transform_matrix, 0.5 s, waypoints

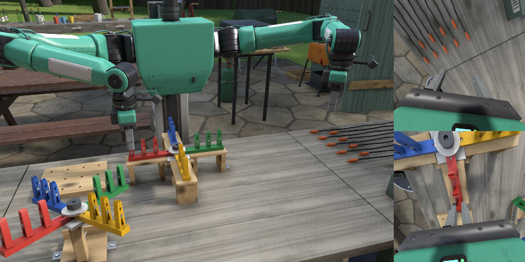R 537 -216 132, 0 0 -100, 100 0 0, 11. L 545 459 194, 0 0 -100, 78 -63 0, 68. Base. Camera 1353 -202 566, -87 21 -44, 24 97 -1
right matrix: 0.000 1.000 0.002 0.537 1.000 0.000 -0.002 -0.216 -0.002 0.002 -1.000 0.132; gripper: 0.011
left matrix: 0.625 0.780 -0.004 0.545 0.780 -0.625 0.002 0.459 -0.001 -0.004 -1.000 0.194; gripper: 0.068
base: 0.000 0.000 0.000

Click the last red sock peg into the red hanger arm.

right matrix: -0.006 1.000 0.002 0.537 1.000 0.006 -0.004 -0.216 -0.004 0.002 -1.000 0.130; gripper: 0.026
left matrix: 0.625 0.781 -0.003 0.544 0.781 -0.625 0.002 0.459 -0.001 -0.004 -1.000 0.194
